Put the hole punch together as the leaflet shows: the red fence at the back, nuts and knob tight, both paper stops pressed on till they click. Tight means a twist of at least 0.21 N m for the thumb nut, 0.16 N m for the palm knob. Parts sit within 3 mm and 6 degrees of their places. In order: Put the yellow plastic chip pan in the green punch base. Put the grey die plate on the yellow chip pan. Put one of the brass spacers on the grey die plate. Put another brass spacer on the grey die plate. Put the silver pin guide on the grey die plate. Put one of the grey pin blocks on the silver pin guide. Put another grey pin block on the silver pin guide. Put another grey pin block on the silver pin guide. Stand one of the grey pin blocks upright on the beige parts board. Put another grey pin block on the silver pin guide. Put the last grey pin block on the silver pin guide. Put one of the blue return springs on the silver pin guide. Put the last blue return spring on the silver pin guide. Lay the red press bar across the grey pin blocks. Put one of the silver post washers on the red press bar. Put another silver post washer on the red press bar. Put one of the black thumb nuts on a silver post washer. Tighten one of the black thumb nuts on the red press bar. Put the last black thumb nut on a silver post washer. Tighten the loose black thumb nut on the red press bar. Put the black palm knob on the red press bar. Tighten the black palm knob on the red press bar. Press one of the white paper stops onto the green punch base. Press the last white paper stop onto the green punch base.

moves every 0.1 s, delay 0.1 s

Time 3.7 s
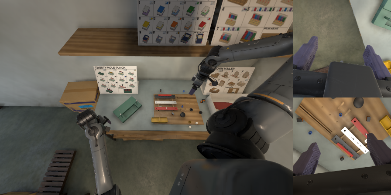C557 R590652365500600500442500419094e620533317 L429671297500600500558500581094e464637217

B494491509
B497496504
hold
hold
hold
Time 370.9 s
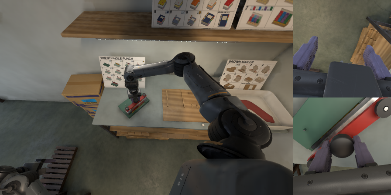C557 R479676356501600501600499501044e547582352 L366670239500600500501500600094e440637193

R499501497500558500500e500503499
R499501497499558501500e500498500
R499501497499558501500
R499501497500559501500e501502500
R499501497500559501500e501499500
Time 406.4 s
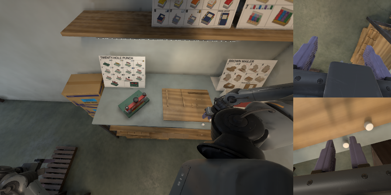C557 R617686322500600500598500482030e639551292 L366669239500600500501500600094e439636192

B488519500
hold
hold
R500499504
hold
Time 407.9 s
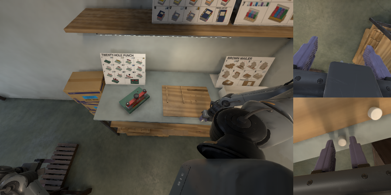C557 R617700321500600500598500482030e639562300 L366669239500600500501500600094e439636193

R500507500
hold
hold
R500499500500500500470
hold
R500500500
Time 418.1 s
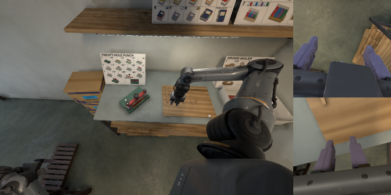C557 R562675344500600500598500482031e625575323 L366669239500600500501500600094e439636193

R562508488
R562508488
R562508489e527490447
R561508489e519492447
R561509488e514485456
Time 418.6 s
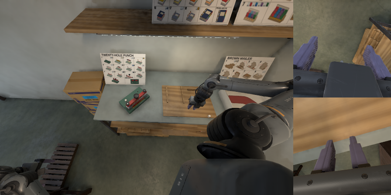C557 R596679337500600499598500482031e641571294 L366669239500600500501500600094e439636193

R562508488e506467473
R561507488e498455492
R556507490e494459502
R547506492e493471506
R536504493e493479509
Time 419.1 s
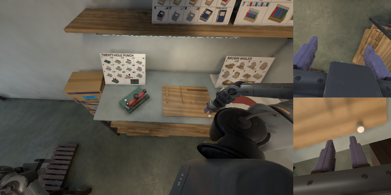C557 R627683331500600499598500482031e641553289 L366669239500600500501500600094e439636193

R524503495e493485512
R513502498e495491509
R505501499e498496503
hold
hold
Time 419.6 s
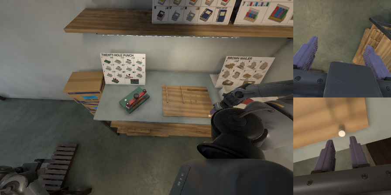C557 R634684329500600500598500482031e639549293 L366669239500600500501500600094e439636193

hold
R499504500503506499500
R499509499505513498500
R499516498506519498500
R498522499508522498500e506518494
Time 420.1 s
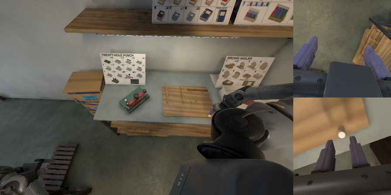C557 R634688329503600505594499465031e640552290 L366669239500600500501500600094e439636193

R499525500506516498500e501518509
R500526501
R501520503501501500500
R501513502500500500469
R501507500
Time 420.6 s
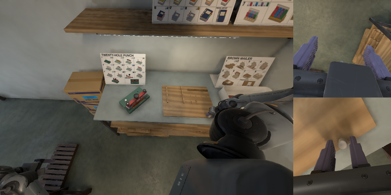C557 R634700329505599510588500452031e641561295 L366669239500600500501500600094e439636193

hold
hold
hold
hold
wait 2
R500488500499500500500
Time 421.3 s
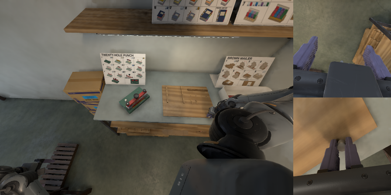C557 R634701329506599510588500452016e641562295 L366669239500600500501500600094e439636193

R498475500498500501500
R491465503497500502500
R479462507496500502500e496474495
R462472514497500502500e495487505
R447484520e493500519
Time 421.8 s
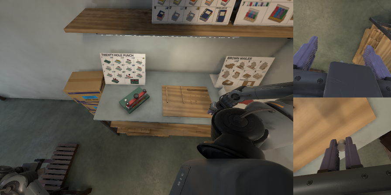C557 R625684333503600505588500452016e639550294 L366669239500600500501500600094e439636193

R440490523e491508528
R441491523499500500500e490511531
R442491523e488515533
R441491523e485517535
R441491523499500500500e481519538
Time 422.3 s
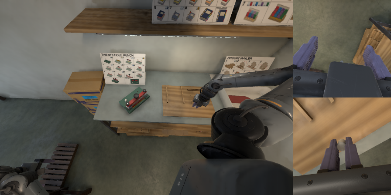C557 R593678345502600504588500452016e633556311 L366669239500600500501500600094e439636193

R441491523e477520539
R441491523499500501500e474521538
R441491523e472522536
R441490524
R442491523
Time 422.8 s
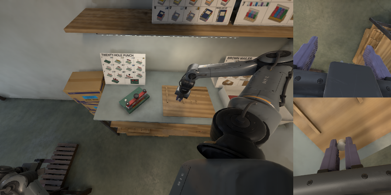C557 R560673359501600503588500452016e618568331 L366669239500600500501500600094e439636193

R442491523499500500500
R441491523
R441491523
R441491522500500500500
R441491523
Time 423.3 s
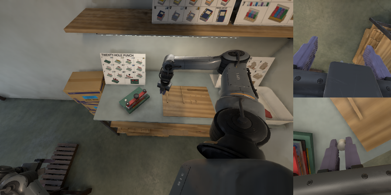C557 R528668371501600501588500452016e592578347 L366669239500600500501500600094e439636193

R442492523500500501500e444504517
R441494522499500501500e439494514
R441495523e434487510
R441498523e432485503
R443503523e429486497
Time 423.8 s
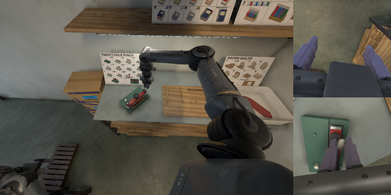C557 R495665384501600500588499452016e557575354 L366669239500600500501500600094e439636193

R454515519e437495491
R467527514
R483536507500500501500
R496539502
R502532500
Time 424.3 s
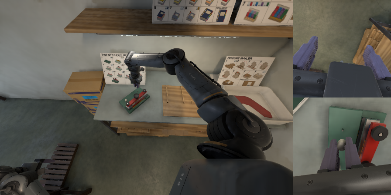C557 R480679391500600500588500452016e533580349 L366669239500600500501500600094e439636193

R502522499
R501511500
hold
hold
hold
hold
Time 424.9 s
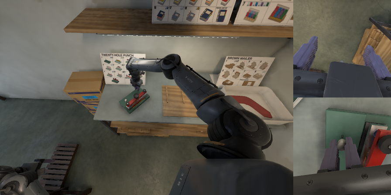C557 R480685391500600500588500452016e532583348 L366669239500600500501500600094e439636193

hold
R500502500
R500504500
R500506500
R500505500
R500505500
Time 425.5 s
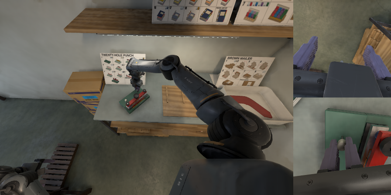C557 R480687391500600500588500452016e531585348 L366669239500600500501500600094e439636193

R500505500
R500505500500500499500
R500505500
R500505500
R500505500
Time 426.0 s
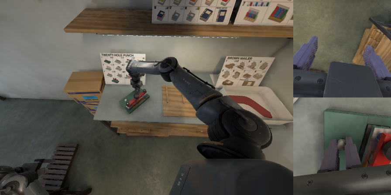C557 R480690391501600500588499452016e529587347 L366669239500600500501500600094e439636193

R500505500
R500505500
R500505500
R500505500
R500505500
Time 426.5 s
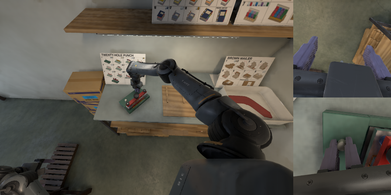C557 R480693391501600500588499452016e528589346 L366669239500600500501500600094e439636193

R500504500
R500503500
R500502500
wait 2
R500503500
R500504500
R500505500
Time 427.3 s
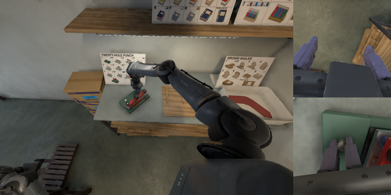C557 R480694391501600500588499452016e527590345 L366669239500600500501500600094e439636193

R500506500
R500506500
hold
R500506500
hold
